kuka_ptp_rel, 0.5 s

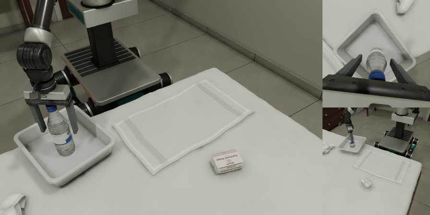R joints 34 65 -7 64 8 51 -4, 529 -393 614, 1 -1 -100, -61 -79 0, 100. Torso joints 20. Camera 1330 -471 1304, -65 39 -65, 54 84 -3

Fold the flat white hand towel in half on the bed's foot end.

PTP_REL {A1 -0.36, A2 -7.12, A3 -0.50, A4 1.63, A5 -0.53, A6 5.49, A7 0.24}
